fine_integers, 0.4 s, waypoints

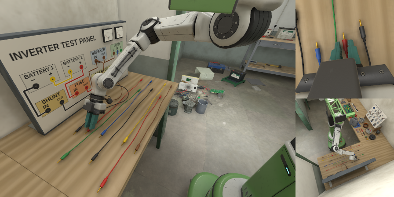R 810 163 24, -1 57 -82, 100 1 0, 18. Base. Camera 388 475 518, 31 -76 -57, -91 -41 5
81005,16346,2441,-18637,-18856,-5829,1845,0,0,0

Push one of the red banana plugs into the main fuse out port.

81002,16361,1758,-18649,-18857,-5839,45,-4,-3,-1
